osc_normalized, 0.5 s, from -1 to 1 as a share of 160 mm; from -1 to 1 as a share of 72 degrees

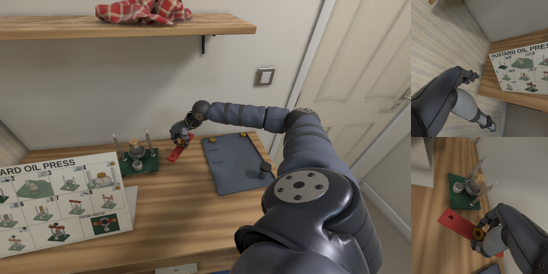R 558 -385 151, 0 -3 -100, 95 31 -1, 16, tips 15 25 124, 15 65 126, 7 45 63, -10 42 56, -22 42 51. L 557 252 428, 0 0 -100, -100 0 0, 96, tips 15 12 123, 21 -106 124, 4 -106 125, -13 -107 122, -28 -104 102. Base. Head -47 41. Camera 109 -62 668, 51 -55 -66, -73 -68 0

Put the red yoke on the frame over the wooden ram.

[0.591, 0.363, 0.307, 0.013, 0.000, -0.373, 0.99, 0.000, 0.000, 0.000, 0.000, 0.000, 0.000, 0.000, 0.000, 0.000, 0.000, 0.000, 0.000, 0.000, 0.000, 0.000, 0.000, 0.000, 0.000, 0.000, 0.000, 0.000, -1.00, 0.000, 0.000, 0.000, 0.000, 0.000, 0.000, 0.000, 0.000, 0.000, 0.000, 0.000, 0.000, 0.000, 0.000, 0.000, 0.000, 0.000, 0.000, 0.000, 0.000]
